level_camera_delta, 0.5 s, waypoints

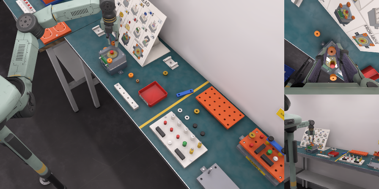R -175 1024 1016, 0 100 0, 99 0 -17, 23. Base. Camera 1144, -2 83 56, 100 3 0

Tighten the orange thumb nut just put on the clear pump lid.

R500500499500623500491 B500500500
